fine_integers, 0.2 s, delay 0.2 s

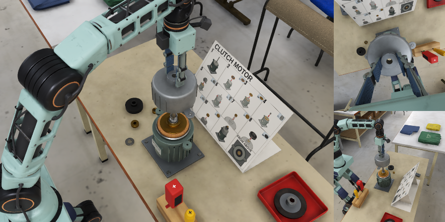R 536 56 414, 0 1 -100, -1 -100 -1, 43. Base. Camera 140 -520 1130, 33 52 -79, 84 -54 0
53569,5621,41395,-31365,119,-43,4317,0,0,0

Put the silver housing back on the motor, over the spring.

53531,5498,36177,-31375,95,-38,3181,3,5,0
